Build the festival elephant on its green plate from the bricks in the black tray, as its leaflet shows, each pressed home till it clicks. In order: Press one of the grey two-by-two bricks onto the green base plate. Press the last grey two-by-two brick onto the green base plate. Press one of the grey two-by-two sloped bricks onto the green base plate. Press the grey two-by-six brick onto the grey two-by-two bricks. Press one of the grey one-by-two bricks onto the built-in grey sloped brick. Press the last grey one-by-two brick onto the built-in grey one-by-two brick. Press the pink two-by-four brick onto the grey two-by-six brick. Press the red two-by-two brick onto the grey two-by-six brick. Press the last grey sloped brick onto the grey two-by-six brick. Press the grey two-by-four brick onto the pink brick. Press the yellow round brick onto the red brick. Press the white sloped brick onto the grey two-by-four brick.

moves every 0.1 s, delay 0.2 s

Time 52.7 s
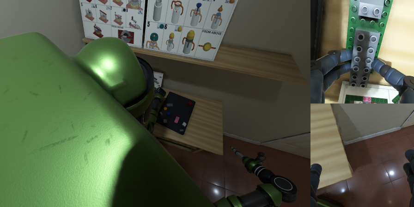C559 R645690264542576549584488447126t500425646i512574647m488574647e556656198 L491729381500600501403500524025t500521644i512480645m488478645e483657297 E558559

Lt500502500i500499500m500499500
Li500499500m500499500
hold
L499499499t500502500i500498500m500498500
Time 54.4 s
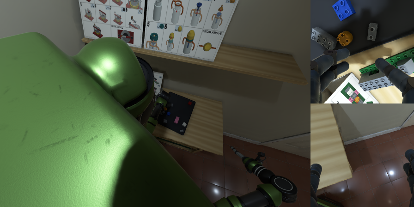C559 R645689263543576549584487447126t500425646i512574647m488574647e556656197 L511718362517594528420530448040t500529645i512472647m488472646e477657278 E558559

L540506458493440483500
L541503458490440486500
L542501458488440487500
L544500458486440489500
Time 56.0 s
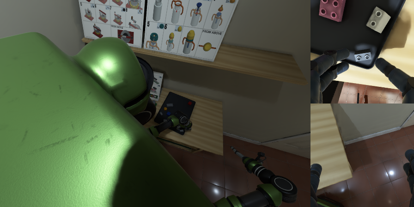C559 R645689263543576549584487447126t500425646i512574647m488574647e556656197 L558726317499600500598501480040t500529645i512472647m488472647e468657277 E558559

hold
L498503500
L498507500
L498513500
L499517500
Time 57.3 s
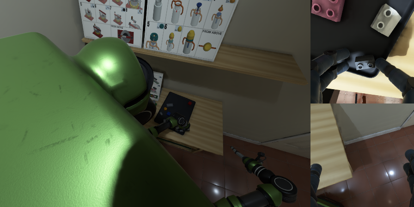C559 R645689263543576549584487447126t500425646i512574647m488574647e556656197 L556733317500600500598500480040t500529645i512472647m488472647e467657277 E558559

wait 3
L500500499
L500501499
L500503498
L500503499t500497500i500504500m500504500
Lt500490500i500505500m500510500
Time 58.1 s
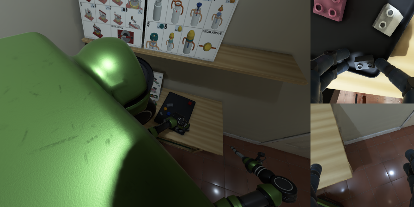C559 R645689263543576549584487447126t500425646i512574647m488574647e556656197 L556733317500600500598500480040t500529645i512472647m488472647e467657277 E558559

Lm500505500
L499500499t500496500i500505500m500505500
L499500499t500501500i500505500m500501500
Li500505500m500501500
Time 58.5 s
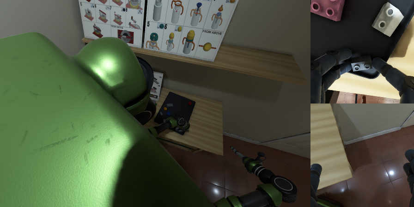C559 R645689263542576549584487447126t500425646i512574647m488574647e556656197 L556734317500600500598500480028t500522645i512476647m488477647e467657277 E558559

Lt500494499i500503499m500504499
Lt500488496i500505497m500509497
L499499500t500484495i500508497m500512496
L499493500m500513496
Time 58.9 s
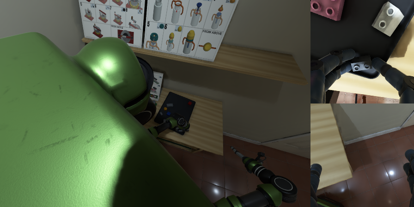C559 R645689263543576549584487447126t500425646i512574647m488574647e556656197 L556734317500600500598500480027t500523645i512481646m488477647e467657277 E558559

L499486500m500516495
L499479499m500518495
L499476499i500502500
L499481499t500490497i500501500
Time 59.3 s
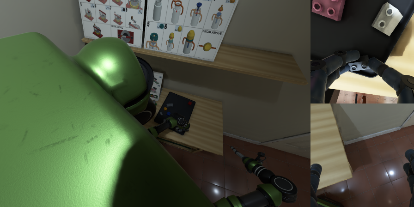C559 R645689263542576549584487447126t500425646i512574647m488574647e556656197 L556732317500600500598500480018t500517644i512488644m488476647e467656276 E558559

hold
Lt500491497m500516495
Lt500492497i500499500m500514496
Lt500493498i500498501m500513496
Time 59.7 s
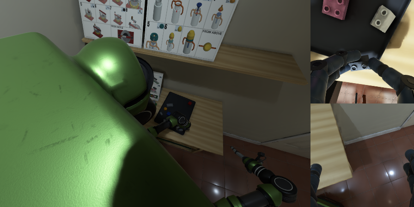C559 R645689263543576549584487447126t500425646i512574647m488574647e556656197 L556726317500600500598500480018t500517644i512489643m488476647e466656276 E558559

Lt500494498
Li500498501m500514496
L499499500
L495497502502505501500t500494498
L490496506504512503500i500499500
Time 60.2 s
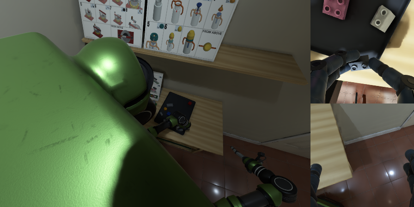C559 R645689263543576549584487447126t500425646i512574647m488574647e556656197 L556726317500600500598500480019t500518644i512487644m488476647e466656276 E558559

L479494511508526506500m500514496
L470494517511540508500
L462493521513551509500
L459494523513557509500t500492498i500501500m500515496
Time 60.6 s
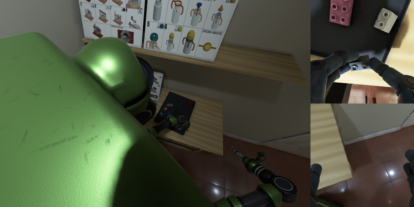C559 R645689263542576549584487447126t500425646i512574647m488574647e556656197 L551725320496600508591507459020t500518644i512487644m488476647e466656275 E558559

L458494523512559508500
L457495523511560508500
L456495524511561507500t500492498m500513496
L454496524510561508500t500493498i500499500m500512496
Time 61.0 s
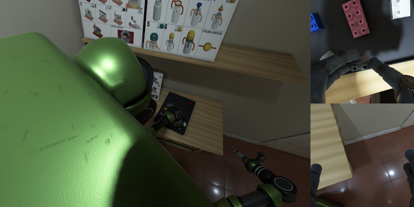C559 R645689263542576549584487447126t500425646i512574647m488574647e556656197 L538723328498597524548522415020t500519645i512487644m488476647e466656272 E558559

L454497524509561508500t500495498i500498500m500511496
L454497524508560509500t500496499i500497501m500510497
L455498524507559509500
L455498525506558510500t500494498i500499500m500512496
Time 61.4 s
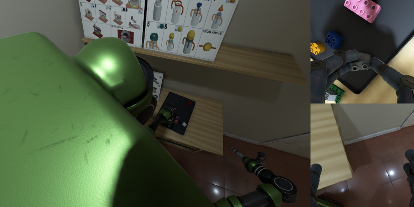C559 R645689263542576549584487447126t500425646i512574647m488574647e556656197 L525722336511594532484534407021t500519645i512486645m488477647e466655268 E558559

L456498526505558511500t500492497i500501499m500513496
L456499527503559513500
L456499528502559515500m500513496
L456500529500560516500t500491497i500502500m500515496
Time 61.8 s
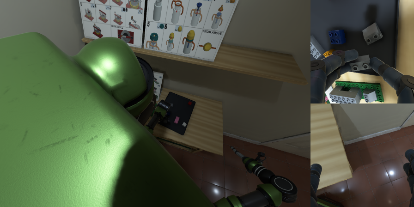C559 R645689263542576549584487447126t500425646i512574647m488574647e556656197 L513721343521594528435535433021t500519645i512486644m488477647e468655266 E558559

L456500529499560517500t500490497i500503500
L456501529498560518500t500489496m500516495
L457501529497559519500t500490497
L458500529496557520500t500492497i500499500m500513496
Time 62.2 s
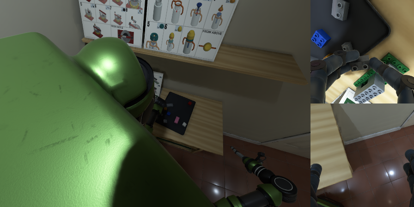C559 R645689263542576549584487447126t500425646i512574647m488574647e556656197 L498721353520597512402520496019t500519645i512488644m488477647e473656267 E558559

L465500526497548518500t500493498m500512496
L472500520498536515500t500494499i500497501m500511497
L483499512499522509500
L491499506500511505500m500513496
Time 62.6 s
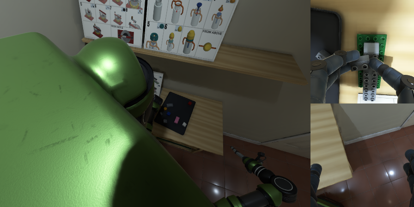C559 R645689263543576549584487447126t500425646i512574647m488574647e556656197 L487722360506600500410505544020t500519645i512488644m488476647e475656269 E558559

Lt500494498m500511497
Lt500495498i500498500m500510497
Lt500496499m500509498
Lt500497499i500498500
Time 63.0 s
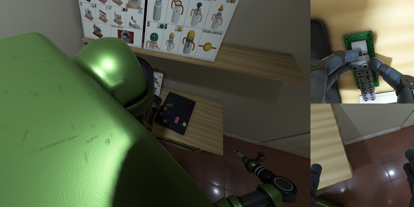C559 R645689263543576549584487447126t500425646i512574647m488574647e556656197 L484722362500600499417501556021t500519646i512486645m488477647e476656270 E558559

L500503500501500500500t500495499i500499500m500511497
L500508499t500494498i500501500m500512497
L501512499500501500500t500493498
L500514499500501500500
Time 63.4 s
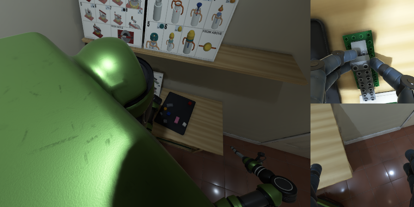C559 R645689263543576549584487447126t500425646i512574647m488574647e556656197 L484723362500600500417500556022t500520646i512484645m488477647e476656270 E558559

L500512499m500510497
L499510499
L499507500t500487495i500505498m500516495
L499504500t500478490i500512495m500523491
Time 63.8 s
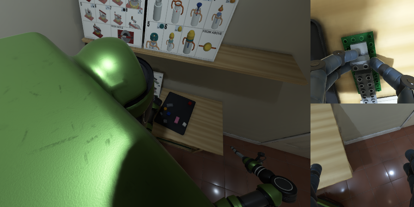C559 R645689263543576549584487447126t500425646i512574647m488574647e556656197 L484727362500600500418500557022t500520646i512485645m488477647e476657270 E558559

L499502500t500474487i500515494m500527489
L500502499m500528488
L500503499t500478490m500531488
L500505499t500480491i500502499m500533486
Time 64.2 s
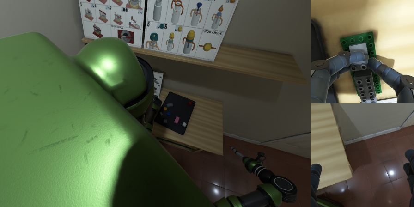C559 R645689263543576549584487447126t500425646i512574647m488574647e556656197 L484728362500600500418500557011t500515643i512498640m488474647e476657271 E558559

L499507499t500481492
L499508499
L499509499499500499500
L499510499498500497500
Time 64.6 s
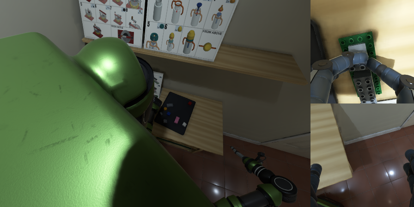C559 R645689263543576549584487447126t500425646i512574647m488574647e556656197 L485729363500600500418500557010t500514643i512500639m488474647e476657271 E558559

L498510500497500496500
hold
Lt500476488m500528491
hold
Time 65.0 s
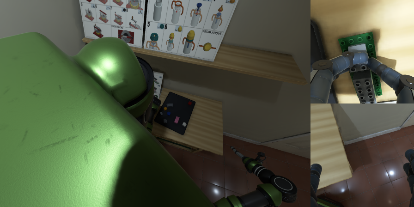C559 R646689264543576549584488447126t500425646i512574647m488574647e556656198 L484729363503600499418503557011t500515643i512500639m488475646e477657272 E558559

L500508499499500500500
hold
hold
L500504499
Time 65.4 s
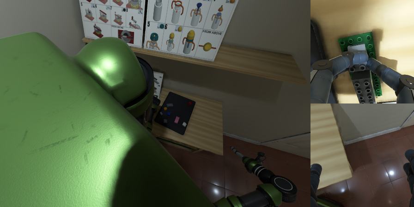C559 R646689264543576549584487447126t500425646i512574647m488574647e556656198 L484730363505600498418505557010t500514643i512500639m488474646e477657272 E558559

L500500499500500500500t500483492m500522494
Lt500494498m500508499
L499500500t500501500i500499500m500499500
Lt500502500i500498500m500499500
Lt500504500i500496500m500498500
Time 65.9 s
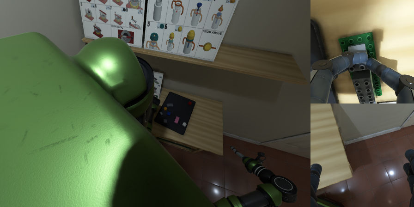C559 R645689263543576549584487447126t500425646i512574647m488574647e556656197 L484729363505600498418505557011t500514643i512500639m488472647e477657271 E558559

Lt500504500i500495500m500497499
Lt500508502i500483505
Lt500508502i500482506m500498500
L500499499t500509502i500481506m500498500
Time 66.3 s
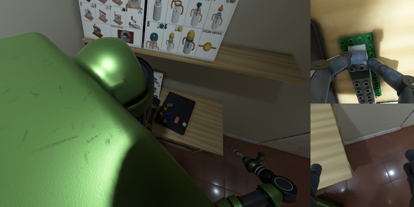C559 R645689263543576549584487447126t500425646i512574647m488574647e556656197 L484729363505600498418505557019t500518643i512495639m488469647e477657271 E558559

L500495499i500487503m500501500
L501488499t500504501i500492502m500503500
L506479499501503501500i500495501m500504500
L514472499502508502500t500502500
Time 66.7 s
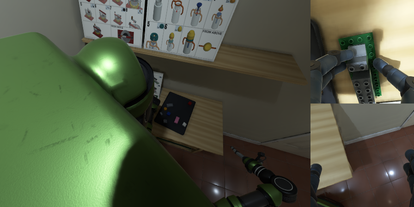C559 R645689263543576549584487447126t500425646i512574647m488574647e556656197 L484729363504600498418505557037t500527645i512477645m488468646e477657271 E558559

L532475496503516503500t500501500
L550484493503524503500
L563499490502529502500
L567511489501531501500
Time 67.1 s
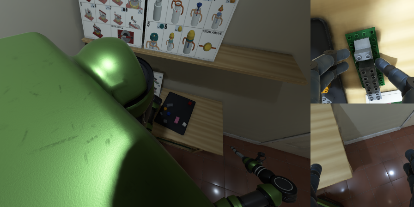C559 R645689263543576549584487447126t500425646i512574647m488574647e556656197 L490721362502600500424502565040t500529645i512472646m488472646e474656269 E558559

L557517491500527500500
L543516493499521500500
L525511496
L512506497499507499500
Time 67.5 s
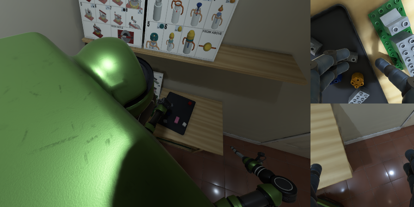C559 R645689263543576549584487447126t500425646i512574647m488574647e556656197 L510724360500600501448499586040t500529645i512472646m488472646e472657273 E558559

hold
L500500499500501499500
hold
hold
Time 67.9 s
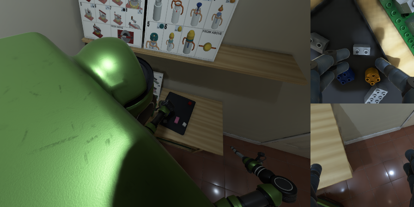C559 R645689263543576549584487447126t500425646i512574647m488574647e556656197 L514726359500600500455500589040t500529645i512472646m488472646e472657274 E558559

hold
L498500499500503500500
L496501498500507500500
L493503497500513500500
L491506496500516500500
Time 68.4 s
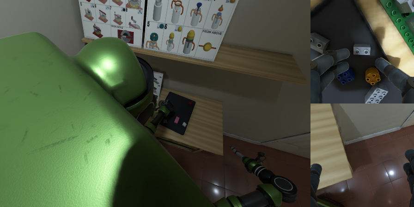C559 R645689263542576549584487447126t500425646i512574647m488574647e556656197 L514726359500600500456500590040t500529645i512472646m488472646e472657273 E558559

L492512496500513500500
L495517497500509500500
L497519498
L499517499t500496500i500504500m500504500
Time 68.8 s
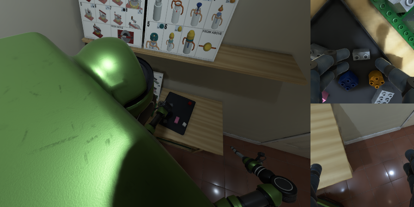C559 R645689263543576549584487447126t500425646i512574647m488574647e556656197 L512728358500600500471500596040t500529645i512472646m488472646e471656270 E558559

L499511499t500495500m500510500
Li500505500m500505500
L499502499t500495500i500505500m500505500
Lt500495500i500504500m500504500
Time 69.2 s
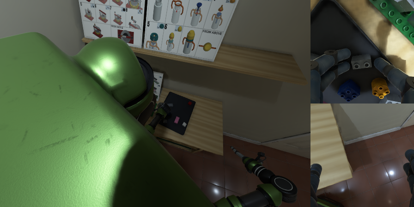C559 R645689263542576549584487447126t500425646i512574647m488574647e556656197 L512733357500600500473500596035t500527645i512474646m488475646e471656270 E558559

Lt500498500i500504500
Lt500496498i500502499m500504499
Lt500491496i500506498m500508497
L499499500t500485495i500509497m500512496
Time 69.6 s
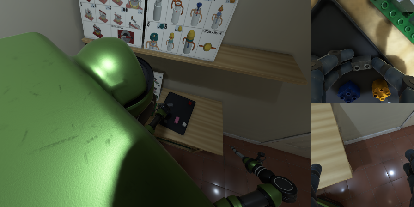C559 R645689263543576549584487447126t500425646i512574647m488574647e556656197 L512734357500600500473500596027t500523646i512480646m488479647e471656271 E558559

L499493500t500487496
L499486500i500506498m500514495
L500479499m500517495
L499476499t500490497i500502500
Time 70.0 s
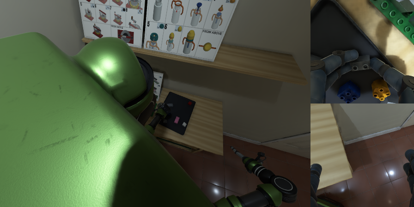C559 R645689263542576549584487447126t500425646i512574647m488574647e556656197 L512733357500600500473500596019t500519644i512488644m488477647e471656270 E558559

L500481499m500518494
hold
hold
L499498500
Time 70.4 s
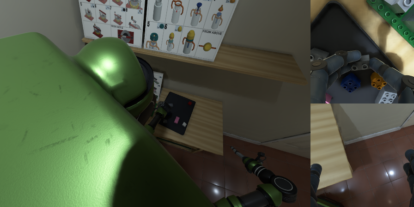C559 R645689263543576549584487447126t500425646i512574647m488574647e556656197 L512727357500600500473500596018t500519644i512490643m488477647e470656269 E558559

hold
Lt500492498i500499500m500517495
L496497500500498500500m500516495
L491494501500493500500
L478488504500483499500
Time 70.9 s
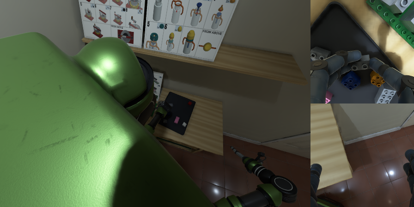C559 R645689263543576549584487447126t500425646i512574647m488574647e556656197 L512726357500600500473500596019t500519644i512490643m488477647e470656269 E558559

L461481507500471499500t500492498i500499501
L447479509500460499500t500493498
L439483510500454499500
L443491509499458499500i500499500m500512496
